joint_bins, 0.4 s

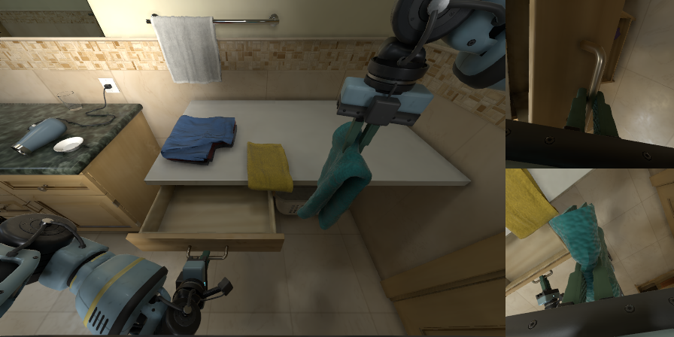R joints 146 43 -94 104 -69 98 -98, 481 -201 1043, 0 0 -100, -33 -94 0, 10. L joints 93 32 -127 131 -9 -98 29, 381 146 689, 78 1 -63, -63 1 -78, 11. Torso joints 356. Base. Head 0 46. Camera 213 0 1258, 70 0 -72, 0 -100 0

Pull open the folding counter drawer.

128 128 128 128 128 128 128 12 125 128 126 132 123 124 128 0 128 128 128 128 128 128
